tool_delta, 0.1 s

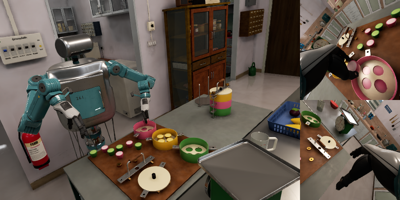R -368 413 737, 0 100 0, 77 0 -64, 96, tips 15 -12 123, 21 106 124, 4 106 125. L -93 589 1099, 0 100 0, -6 0 100, 23, tips 15 -19 125, 15 -70 126, 7 -45 63. Base. Camera 714, -4 38 92, 99 11 0

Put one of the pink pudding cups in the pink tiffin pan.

R500500500500500500500 L483531516500500496485t501488498i502512498m500500500 B500500500
